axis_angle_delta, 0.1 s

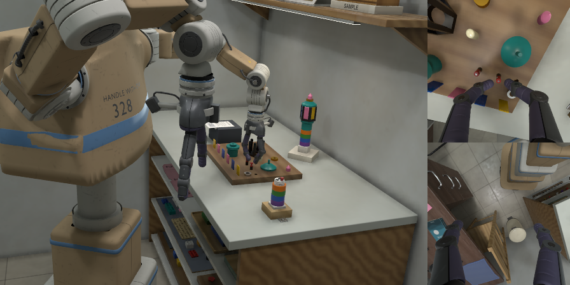R 313 -264 354, 0 0 -100, 0 100 0, 126, tips 0 -74 146, 0 74 147. L 334 594 65, 0 0 -100, 77 -64 0, 18, tips 0 18 146, 0 -17 147. Base. Camera 489 -1042 701, -17 93 -34, 98 20 5

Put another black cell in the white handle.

right position: 0.0 0.0 0.0; rotation: -0.21 -0.98 -0.02 0.1
left position: 0.0 0.0 -1.1; rotation: 0.44 -0.89 0.09 0.2; gripper: 1.8; thumb: 0.0 0.0 0.1; index: 0.0 0.0 0.0
base: 0.0 0.0 0.0
